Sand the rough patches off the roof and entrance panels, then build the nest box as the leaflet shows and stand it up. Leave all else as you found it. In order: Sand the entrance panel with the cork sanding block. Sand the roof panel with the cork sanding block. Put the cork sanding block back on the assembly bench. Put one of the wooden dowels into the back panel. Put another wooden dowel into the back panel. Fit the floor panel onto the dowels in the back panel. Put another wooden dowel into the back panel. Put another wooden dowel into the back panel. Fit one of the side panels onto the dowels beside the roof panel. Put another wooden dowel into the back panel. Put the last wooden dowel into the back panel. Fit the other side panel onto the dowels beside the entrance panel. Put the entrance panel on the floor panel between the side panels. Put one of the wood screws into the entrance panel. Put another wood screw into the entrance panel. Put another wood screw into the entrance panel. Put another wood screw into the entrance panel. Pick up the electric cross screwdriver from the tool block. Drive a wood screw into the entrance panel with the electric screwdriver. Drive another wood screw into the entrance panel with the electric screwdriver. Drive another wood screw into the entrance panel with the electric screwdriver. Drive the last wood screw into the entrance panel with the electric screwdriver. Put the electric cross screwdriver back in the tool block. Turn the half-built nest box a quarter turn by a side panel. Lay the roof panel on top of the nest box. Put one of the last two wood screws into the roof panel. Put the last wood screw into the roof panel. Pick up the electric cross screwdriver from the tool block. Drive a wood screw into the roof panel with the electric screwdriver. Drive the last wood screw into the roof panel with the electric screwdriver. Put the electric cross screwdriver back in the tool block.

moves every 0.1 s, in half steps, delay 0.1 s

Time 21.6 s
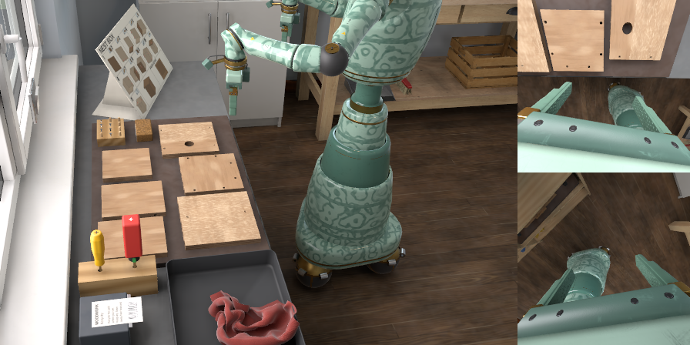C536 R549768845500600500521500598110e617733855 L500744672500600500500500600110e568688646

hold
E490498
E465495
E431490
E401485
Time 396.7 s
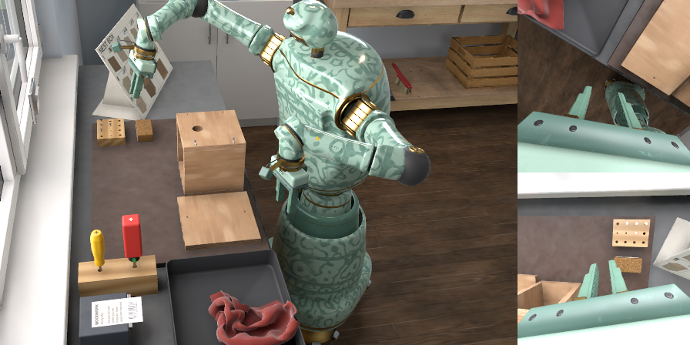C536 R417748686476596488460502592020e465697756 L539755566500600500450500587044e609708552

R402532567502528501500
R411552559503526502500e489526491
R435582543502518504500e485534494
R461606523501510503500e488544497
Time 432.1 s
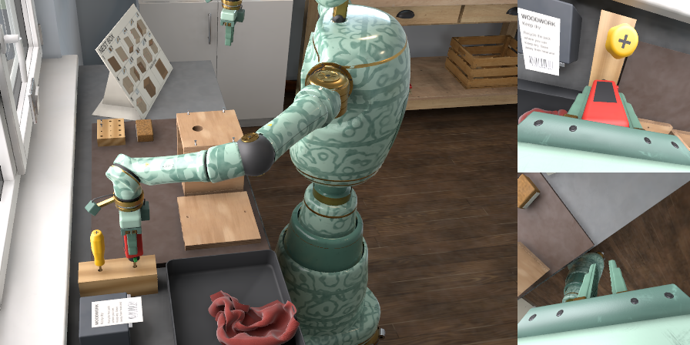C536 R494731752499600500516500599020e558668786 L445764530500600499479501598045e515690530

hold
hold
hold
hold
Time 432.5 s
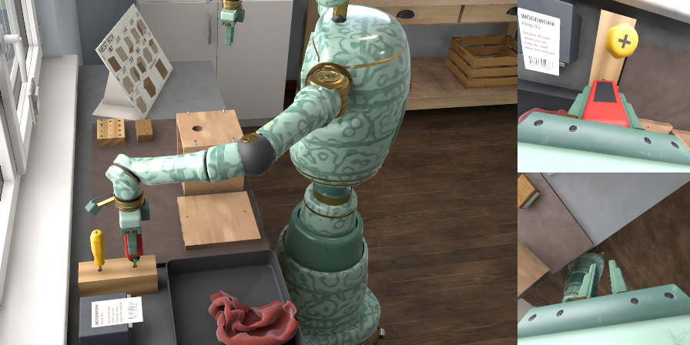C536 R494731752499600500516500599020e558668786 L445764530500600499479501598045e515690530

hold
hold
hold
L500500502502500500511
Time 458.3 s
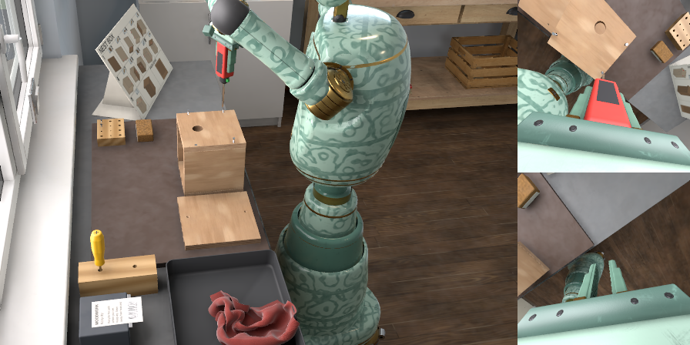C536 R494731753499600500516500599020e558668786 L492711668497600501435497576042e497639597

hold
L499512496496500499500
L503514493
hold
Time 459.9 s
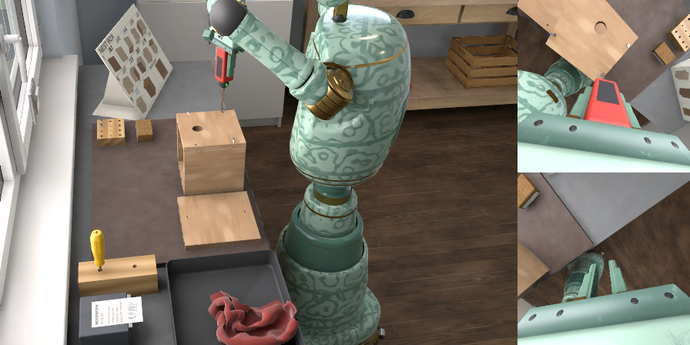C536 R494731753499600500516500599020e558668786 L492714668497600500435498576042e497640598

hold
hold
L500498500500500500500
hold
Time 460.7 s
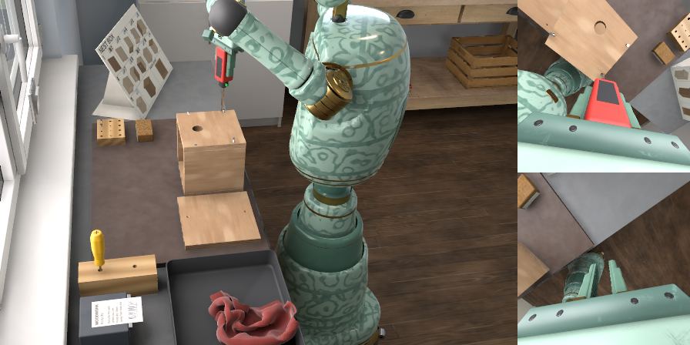C536 R494731753499600500516500599020e558668786 L492714668497600500435498576042e497640598

L476470491
L449448483500500498500
L422452475500500498500
L407474471
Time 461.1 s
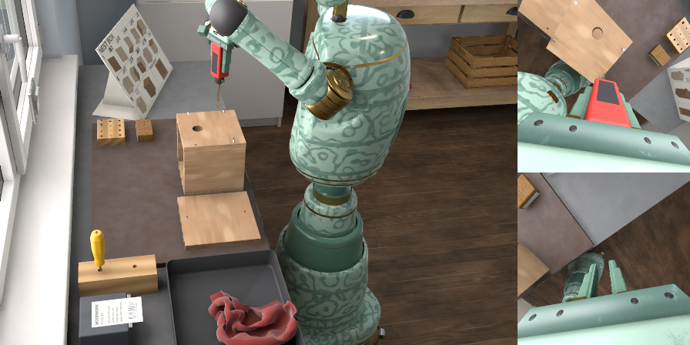C536 R494731753499600500516500599020e558668786 L485708666498600500435499576042e497640595

L401488470498500500500
L407494473498500500500
L443498482
L481498493
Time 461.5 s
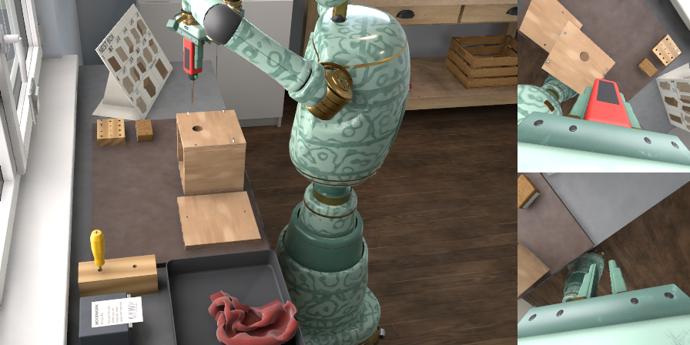C536 R493731753499600500516500599020e558668786 L467706661499600499435500576042e494644594

hold
hold
hold
hold
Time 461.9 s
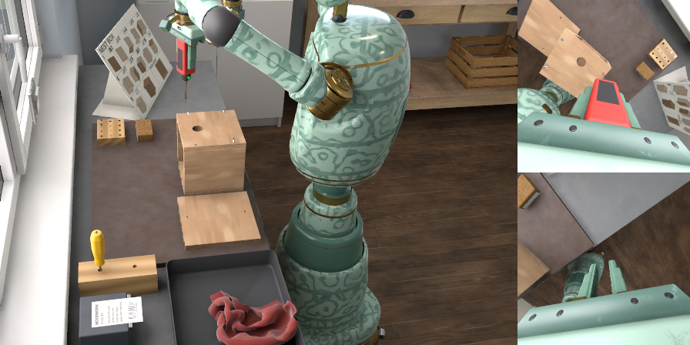C536 R494731753499600500516500599020e558668786 L464706660498600498435500576042e493645594

L505512505
L509524509
L507526507
L503520504
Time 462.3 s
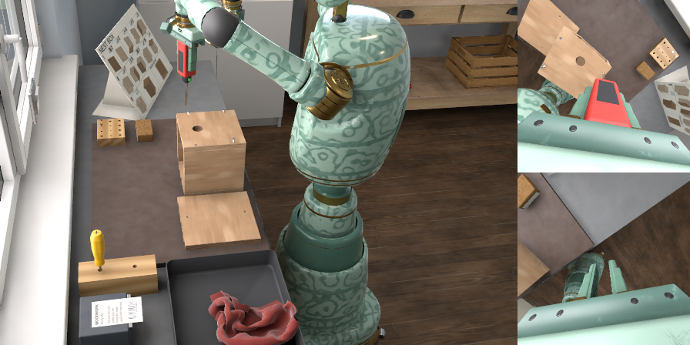C536 R494731752499600500516500599020e558668786 L465708661498600498435500576042e493646595

L502516500
L502514500
L502518500
L500522498
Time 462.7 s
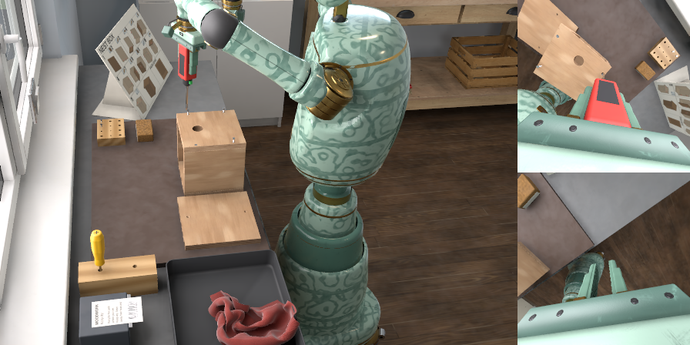C536 R494731752499600500516500599020e558668786 L465711661497600499435499576042e492647595

hold
L501524496
hold
hold
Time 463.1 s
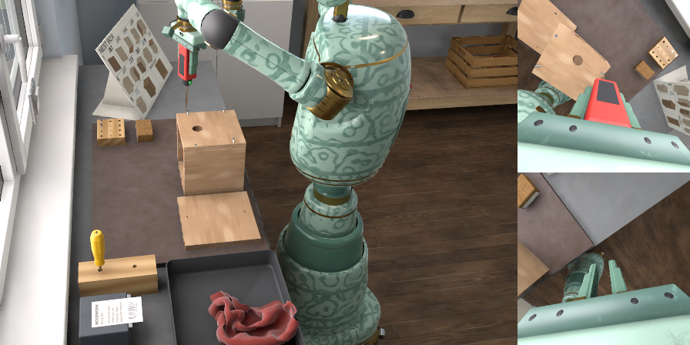C536 R494731753499600500516500599020e558668786 L465712661497600499435498576042e492648594

L504514497
L504516497
hold
hold
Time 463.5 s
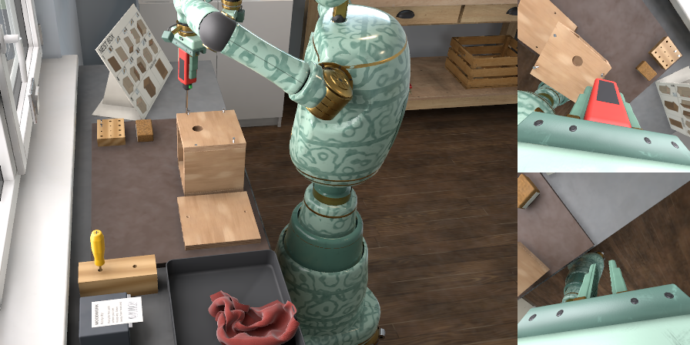C536 R493731753500600500516500599020e558668786 L465714661497600499435499576042e491649594

hold
hold
L502510498
L502518498
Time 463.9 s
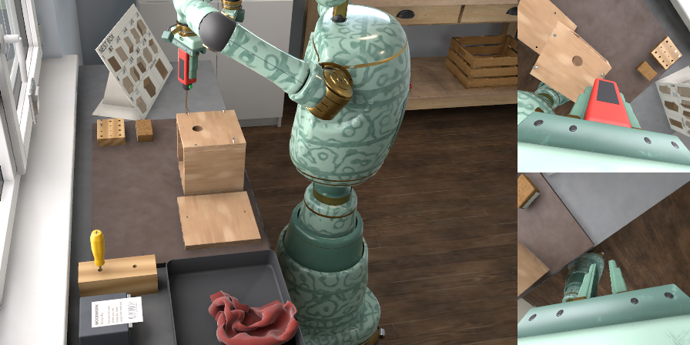C536 R493731753499600500516500599020e558668786 L465714661497600499435499576042e491649594

L502520498
hold
hold
hold
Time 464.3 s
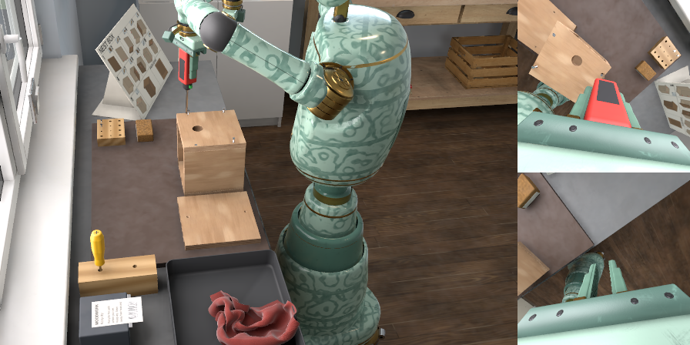C536 R494731753499600500516500599020e558668786 L465714662496600500435498576042e491649594

hold
L501522494
hold
L499522494495500497500
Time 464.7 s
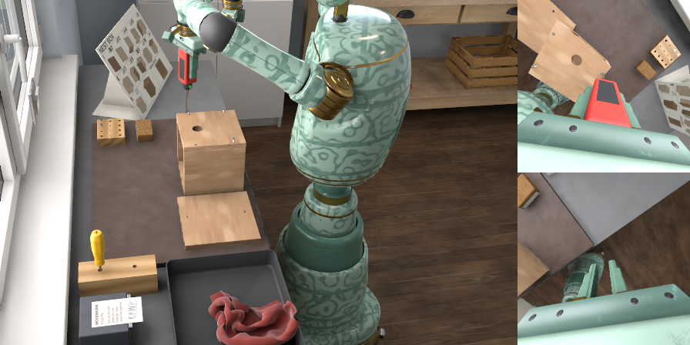C536 R494731753499600500516500599020e558668786 L465714662497600500435498576042e491649594

L499522496
hold
L498498500500500500500
hold
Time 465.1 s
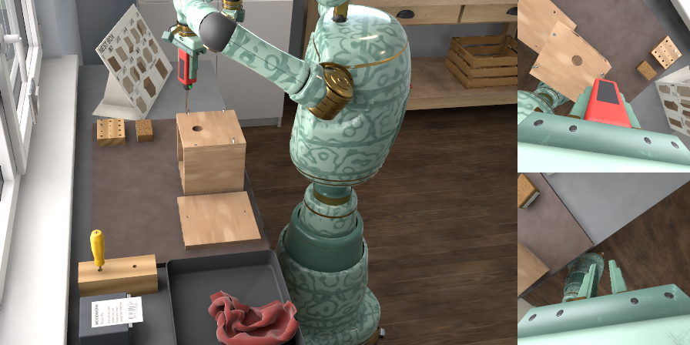C536 R494731753499600500516500599020e558668786 L465714662497600500435498576042e491649594

hold
hold
hold
L502496498
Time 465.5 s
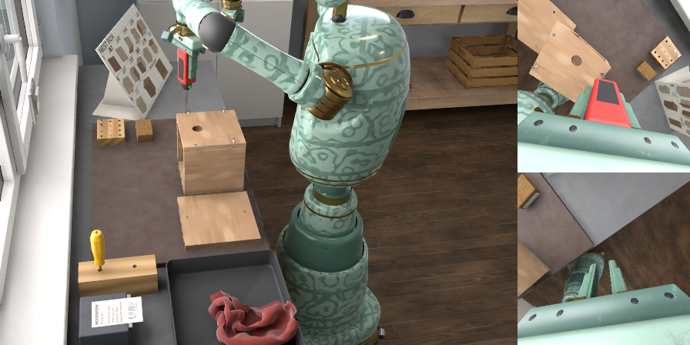C536 R494731752499600500516500599020e558668786 L465714662497600500435498576042e491649594

L502482498
L502468500
L502470500
hold
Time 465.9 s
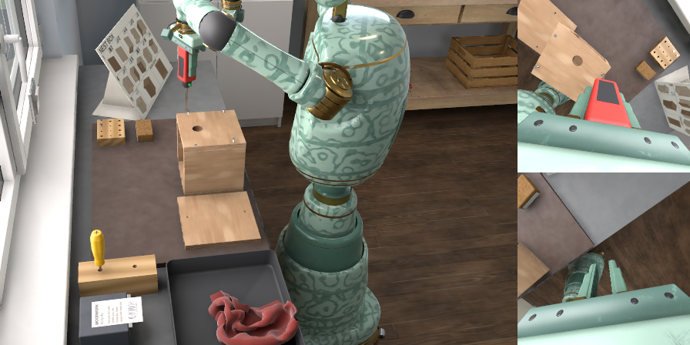C536 R493731752499600500516500599020e558668786 L465710661497600500435498576042e492647594

hold
hold
hold
hold
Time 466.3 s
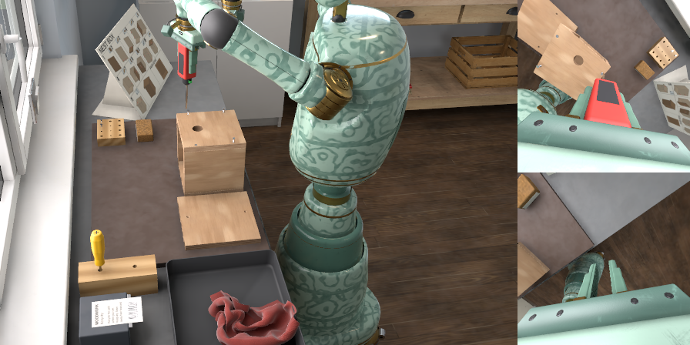C536 R494731753499600500516500599020e558668786 L465710661497600500435498576042e492647594

hold
hold
L504496497501500496500
L508498497501500494500
L506506497
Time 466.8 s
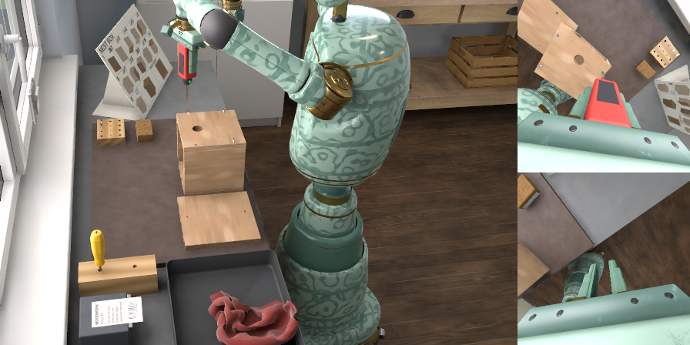C536 R493731753499600500516500599020e558668786 L465710661499600500435499576042e492647594

L502514498
L500514500
L502514500
L502518500
